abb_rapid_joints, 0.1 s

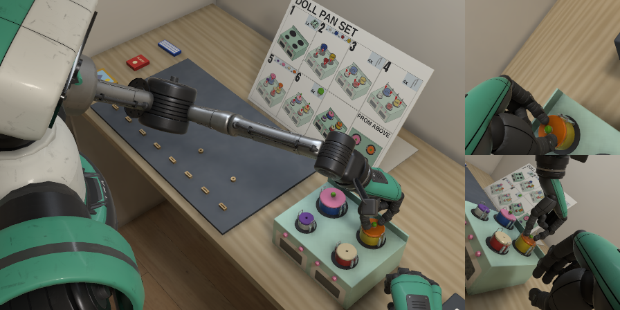R joints 23 22 -1 83 84 -74 -70, 538 -172 136, 21 46 -86, 36 79 50, 12, tips 15 33 124, 21 60 125, 4 61 125, -12 61 122, -28 63 109. L joints 57 11 -60 76 21 -74 51, 596 -11 128, -1 0 -100, -100 4 1, 6, tips 16 -32 125, 16 -61 125, 7 -43 72, -10 -41 63, -22 -39 58. Torso joints 291. Base. Camera 99 -584 1029, 24 66 -71, 94 -34 0
T_ROB_R: MoveAbsJ [23.1,22.0,-1.4,82.7,83.7,-74.0,-69.9], vmax, fine, tool0;
T_ROB_R: g_MoveTo 12.2;
T_ROB_R: Set_thumb [14.8,33.1,124.2];
T_ROB_R: Set_index [21.0,59.9,125.4];
T_ROB_R: Set_middle [4.0,60.7,125.3];
T_ROB_R: Set_ring [-12.5,61.3,121.8];
T_ROB_R: Set_little [-27.6,62.7,109.4];
T_ROB_L: MoveAbsJ [57.2,11.0,-60.1,75.7,21.3,-74.1,51.2], vmax, fine, tool0;
T_ROB_L: g_MoveTo 5.6;
T_ROB_L: Set_thumb [15.5,-31.6,124.9];
T_ROB_L: Set_index [15.9,-61.0,125.1];
T_ROB_L: Set_middle [6.8,-43.3,71.6];
T_ROB_L: Set_ring [-9.5,-40.7,63.0];
T_ROB_L: Set_little [-21.6,-38.9,57.5];
Set_torso [291.2];
Set_base [0.0,0.0,0.0];

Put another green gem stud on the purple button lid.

T_ROB_R: Set_thumb [14.6,32.8,123.8];
T_ROB_R: Set_index [21.0,59.8,125.0];
T_ROB_R: Set_middle [4.0,60.8,125.3];
T_ROB_R: Set_ring [-12.5,61.2,121.9];
T_ROB_R: Set_little [-27.6,63.2,109.4];
T_ROB_L: MoveAbsJ [57.3,11.0,-60.0,75.7,21.4,-74.2,51.1], vmax, fine, tool0;
T_ROB_L: Set_thumb [15.5,-31.8,124.9];
T_ROB_L: Set_index [15.8,-61.0,125.1];
T_ROB_L: Set_middle [6.6,-43.1,74.0];
T_ROB_L: Set_ring [-9.5,-40.7,65.8];
T_ROB_L: Set_little [-21.5,-39.0,59.5];
